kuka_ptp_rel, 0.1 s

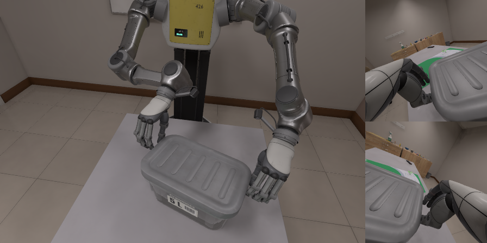R joints 60 16 -56 80 5 -92 94, 788 -25 164, 31 2 -95, 82 -51 25, 29, tips 15 28 134, 24 73 135, 6 74 135, -11 76 132. L joints 96 33 -146 37 -144 -24 -51, 900 274 155, 20 -29 -93, -96 14 -25, 29, tips 15 -29 134, 24 -74 135, 6 -74 135, -11 -76 131. Torso joints 682. Camera 1261 119 652, -77 -9 -63, -15 99 3

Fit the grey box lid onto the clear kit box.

R: PTP_REL {A1 -0.22, A2 0.17, A3 0.12, A4 0.18, A5 0.20, A6 0.45, A7 -0.16}
R: GRIP(31.1)
L: PTP_REL {A1 0.19, A2 -0.50, A3 -0.74, A4 -0.16, A5 -0.97, A6 -0.14, A7 1.55}
L: GRIP(30.7)
